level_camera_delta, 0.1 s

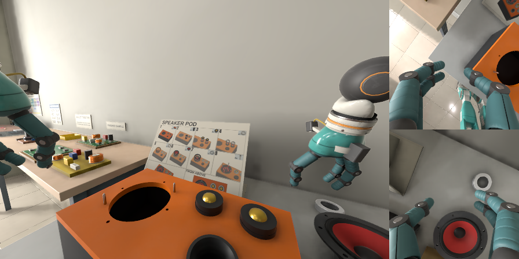R 296 175 299, 3 94 33, 100 -2 -2, 75, tips 0 -46 145, 12 46 147, -12 46 147. L -297 89 217, -4 95 30, 99 0 13, 35, tips 0 27 146, 12 -25 147, -12 -25 147. Base. Camera 294, 0 15 99, 100 0 0

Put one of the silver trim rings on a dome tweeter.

R546512514500511500501t500500500i500501500m500500500 L500500500500500500499t500500500i500499500m500500500 B500500500
